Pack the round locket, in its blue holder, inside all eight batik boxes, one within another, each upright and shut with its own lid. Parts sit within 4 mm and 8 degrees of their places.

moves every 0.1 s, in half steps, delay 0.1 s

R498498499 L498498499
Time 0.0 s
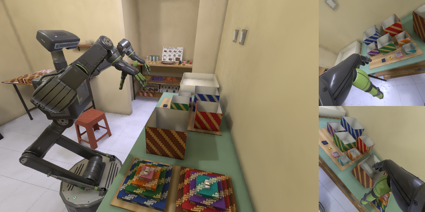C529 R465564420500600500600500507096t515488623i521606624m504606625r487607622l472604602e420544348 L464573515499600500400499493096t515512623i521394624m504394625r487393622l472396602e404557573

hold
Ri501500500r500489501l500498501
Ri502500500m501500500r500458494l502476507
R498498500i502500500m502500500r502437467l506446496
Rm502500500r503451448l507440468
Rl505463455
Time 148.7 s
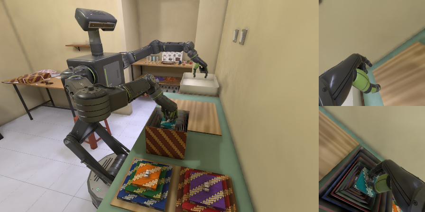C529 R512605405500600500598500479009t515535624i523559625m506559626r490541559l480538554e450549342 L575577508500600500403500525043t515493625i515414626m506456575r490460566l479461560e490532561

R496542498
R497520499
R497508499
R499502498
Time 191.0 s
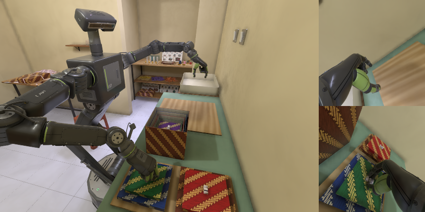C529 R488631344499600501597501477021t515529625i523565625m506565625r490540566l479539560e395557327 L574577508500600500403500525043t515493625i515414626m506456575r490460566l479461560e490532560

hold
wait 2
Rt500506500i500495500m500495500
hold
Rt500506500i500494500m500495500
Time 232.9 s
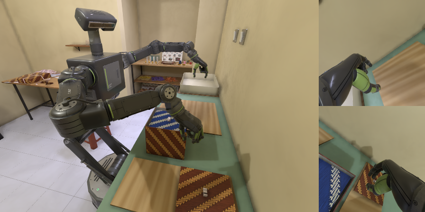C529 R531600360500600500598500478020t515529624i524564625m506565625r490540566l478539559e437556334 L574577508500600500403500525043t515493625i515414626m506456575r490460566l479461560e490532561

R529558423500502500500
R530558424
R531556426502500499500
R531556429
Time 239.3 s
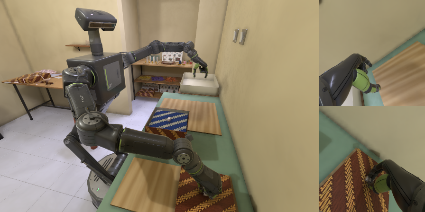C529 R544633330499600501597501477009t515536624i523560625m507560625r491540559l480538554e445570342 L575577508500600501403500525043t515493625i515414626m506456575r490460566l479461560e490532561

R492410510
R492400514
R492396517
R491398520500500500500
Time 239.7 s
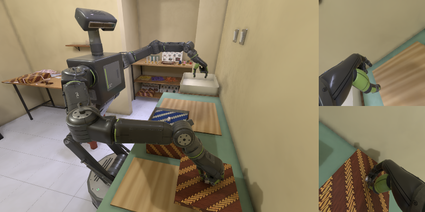C529 R543615332500600501597500477009t515536624i523560625m507560625r491540559l480538554e442563338 L574577508500600501403500525043t515493625i515414626m506456575r490460566l479461560e490532561

R490404522
R486412527
R478432544499500498500
R469450564
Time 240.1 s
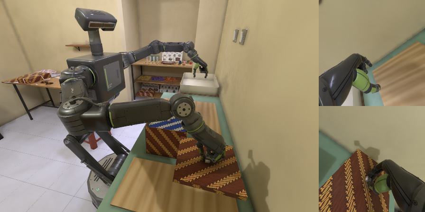C529 R541594337500600500597500477009t515536624i523560625m507560625r491540559l480538554e441555336 L575577508500600500403500525043t515493625i515414626m506456575r490460566l479461560e490532561

R463462580497498499500
R461466588
R459468592498500501500
R460468591497500499500
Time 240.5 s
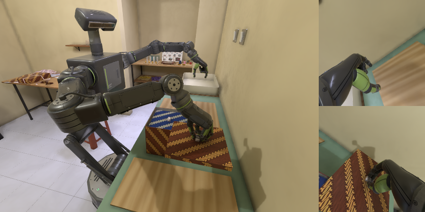C529 R534585354502600499598498478009t515536624i523560625m507560625r491540559l480538554e437551335 L574577508500600501403500525043t515493625i515414626m506456575r490460566l479461560e490532561

R460468591
R459468592
R459466592497498499500
R459468589
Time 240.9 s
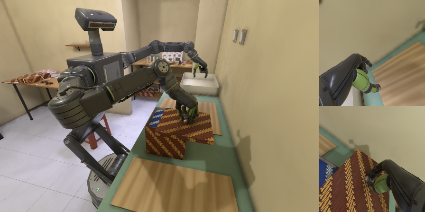C529 R525579374502600497597497478009t515536624i523560625m507560625r491540559l480538554e439548336 L574577508500600500403500525043t515493625i515414626m506456575r490460566l479461560e490532561

R461468588
R462472586500500500500
R463492580497500499500
R468516570497498499500
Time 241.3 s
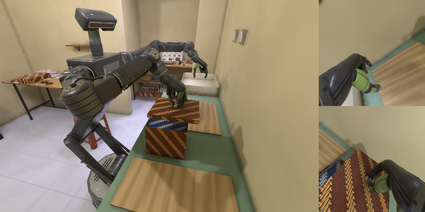C529 R517572393503600496598496479009t515536624i523560625m507560625r491540559l480538554e446544340 L575577508500600500403500525043t515493625i515414626m506456575r490460566l479461560e490532561

R476540548e521506515
R485556528
R491554513
R495542503
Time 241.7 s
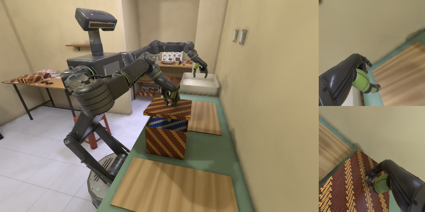C529 R512580405504600494598495479009t515536624i523560625m507560625r491540559l480538554e452545344 L575577509500600500403500525043t515493625i515414626m506456575r490460566l479461560e490532561

R496524498
R496510498
hold
hold
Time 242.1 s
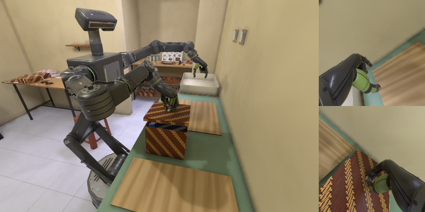C529 R512587406504600494598495479009t515536624i523560625m507560625r491540559l480538554e452548344 L575577508500600500403500525043t515493625i515414626m506456575r490460566l479461560e490532561

hold
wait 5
R498498497
hold
R497498499
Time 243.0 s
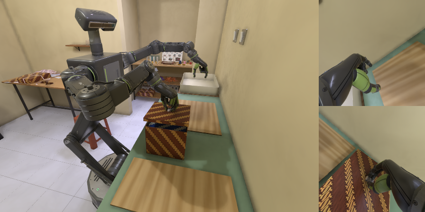C529 R512587405503600494598495479009t515536624i523560625m507560625r491540559l480538554e452548344 L575577509500600500403500525043t515493625i515414626m506456575r490460566l479461560e490532561

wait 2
R497500499501500497500
R496500500501502494500
R494502499502502492500
R494502499502500492500
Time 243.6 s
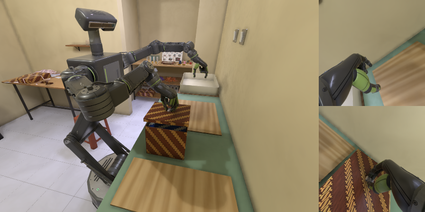C529 R512587406505600495598494479009t515536624i523560625m507560625r491540559l480538554e451549344 L575577509500600500403500525043t515493625i515414626m506456575r490460566l479461560e490532561

R496502500
R497504502
R498506501
R497504499
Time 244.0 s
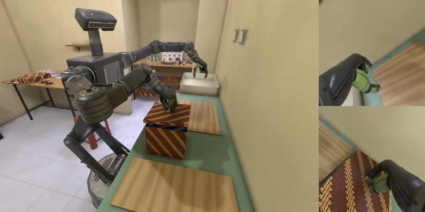C529 R512588406509600496597490479009t515536624i523560625m507560625r491540559l480538554e450550343 L574577509500600500403500525043t515493625i515414626m506456575r490460566l479461560e490532561

R497506499
R497508499
R497506499
R498504497
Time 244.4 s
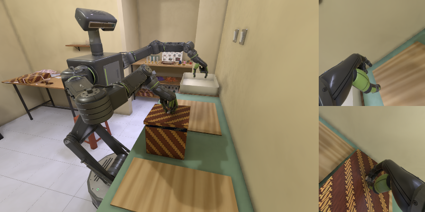C529 R512590406509600495597490479009t515536624i523560625m507560625r491540559l480538554e450551343 L575577509500600500403500525043t515493625i515414626m506456575r490460566l479461560e490532561

R500504496
R500504496
R498506497503502501500
R498508497
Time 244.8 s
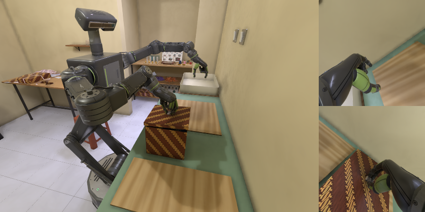C529 R512592405509600495597490479009t515536624i523560625m507560625r491540559l480538554e450552343 L575577509500600500403500525043t515493625i515414626m506456575r490460566l479461560e490532561

R498508497503500501500
R499508498504500502500
R499508498504500502500
R498508497504500502500
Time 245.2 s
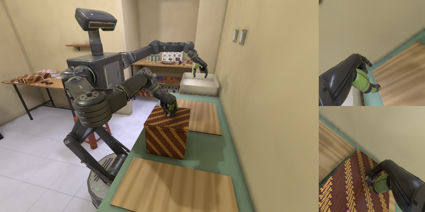C529 R512594405508600498597492478009t515536624i523560625m507560625r491540559l480538554e449553342 L575577509500600500403500525043t515493625i515414626m506456575r490460566l479461560e490532561

R498506497505500504500
R499506498505500504500
R499502498503500501500
hold
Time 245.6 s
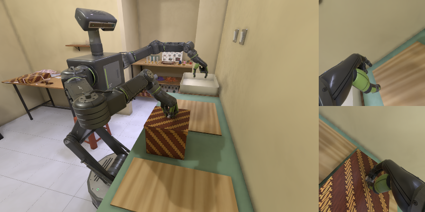C529 R512596405505600501597496478009t515536624i523560625m507560625r491540559l480538554e448554341 L575577509500600500403500525043t515493625i515414626m506456575r490460566l479461560e490532561

hold
hold
hold
Rt501508498i499496499m500496499l499500500
R497496499t500501500i500499500m500499500l500500501
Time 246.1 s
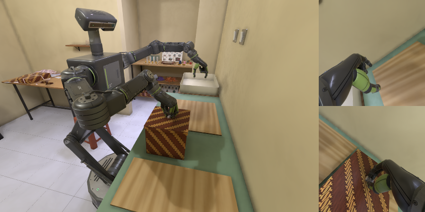C529 R512596405505600502597495478009t515536624i523560625m507560625r491540559l480538554e448554341 L575577509500600500403500525043t515493625i515414626m506456575r490460566l479461560e490532561

R497494499t500498500i500502500m500502500l501500500
R497490499t500496500i500504500m500504500l501500500
R497482499t500491500i500510500m500509500r500500502l500500501
R497472499t500481500i500517500m500518500l500501503
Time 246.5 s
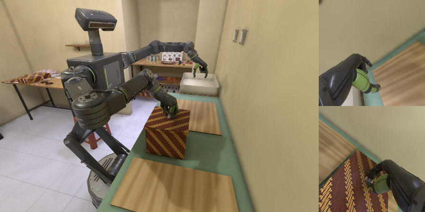C529 R512595405505600502597495478016t515532624i523563625m507563626r491540559l480538554e448554341 L575577509500600500403500525043t515493625i515414626m506456575r490460566l479461560e490532561

R499454498t500484500l500500503
R497436495r499500502
R496428482m499502500l500500502
R490434461r500500502
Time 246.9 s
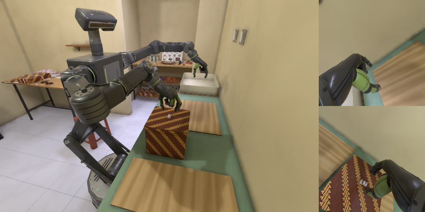C529 R512584404505600502597495478049t515515624i523579625m507580626r490540562l479538557e448549341 L575577509500600500403500525043t515493625i515414626m506456575r490460566l479461560e490532561

R483454440r500500502
R480480423r500500502l500501501
R477500411r500500502
R476510402r500500502l500501501
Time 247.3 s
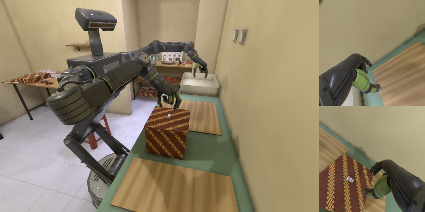C529 R509576390505600502597495478050t515514624i523579625m506579626r490540564l479538559e438546335 L574577509500600500403500525043t515493625i515414626m506456575r490460566l479461560e490532561

R475514400
R474516403
R478512412
R481510425500500500500
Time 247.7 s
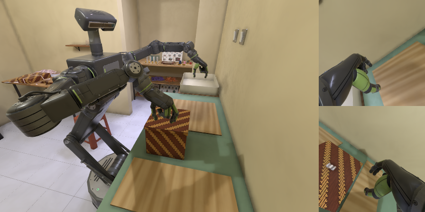C529 R504580368505600502597495478050t515514624i523579625m506579626r490540566l479539560e418550328 L574577508500600500403500525043t515493625i515414626m506456575r490460566l479461560e490532561

R484508441
R490506457
R492502476
R496500490500500500500
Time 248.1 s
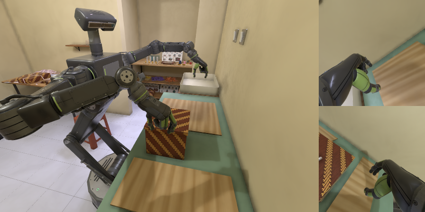C529 R501582356505600502597495478050t515514624i523579625m506579626r490540566l479539560e407551327 L574577508500600501403500525043t515493625i515414626m506456575r490460566l479461560e490532561

hold
R498498501
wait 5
R498498504
hold
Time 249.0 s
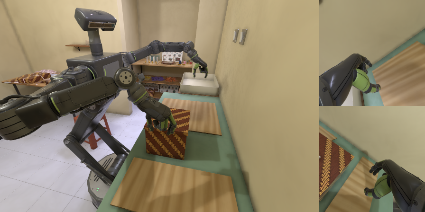C529 R501582356505600502597495478050t515514624i523579625m506579626r490540566l479539560e406551327 L574577508500600501403500525043t515493625i515414626m506456575r490460566l479461560e490532561

hold
hold
hold
hold
